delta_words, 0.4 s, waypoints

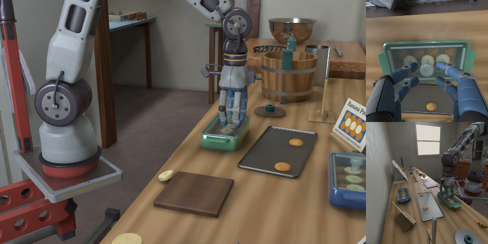R 132 363 1028, 0 100 0, 33 0 94, 35, tips 18 -25 147, 18 26 147, -18 26 147, -18 -25 146. Base. Camera 422, 0 34 94, 100 1 0

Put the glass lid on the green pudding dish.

R left 4 up 54 away 1 tipaway 0 open 1t500499500i500500500m500500500r500500500 B500500500
